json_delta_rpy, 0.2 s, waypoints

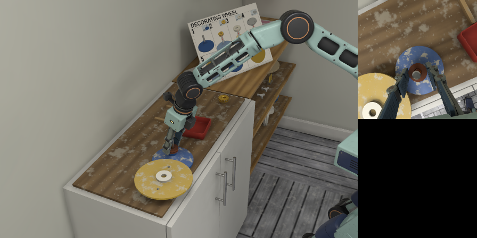R 566 424 88, 30 4 -95, 17 -99 1, 42. Camera -348 1213 1018, 61 -55 -56, -69 -72 -4

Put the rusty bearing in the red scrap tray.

{"arm": {"position": {"x": 1.0, "y": -3.4, "z": 75.3}, "rotation": {"roll": 0.1, "pitch": 0.1, "yaw": 0.2}, "grip": 0.24}}
